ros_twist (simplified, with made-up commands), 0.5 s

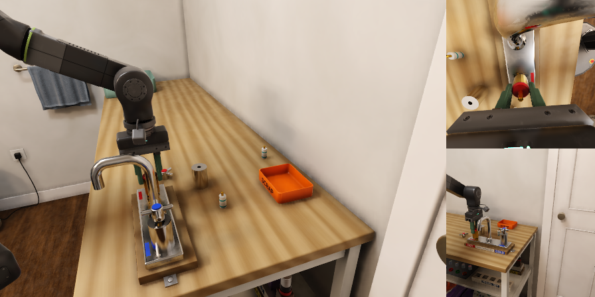R 424 -356 905, 0 0 -100, -77 63 0, 34. Camera 22 -834 1262, 76 49 -44, 52 -85 -5

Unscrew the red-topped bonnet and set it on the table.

twist: {linear: {x: -0.001, y: 0.000, z: 0.000}, angular: {x: 0.00, y: -0.02, z: 1.95}}
gripper: {position: 0.049}
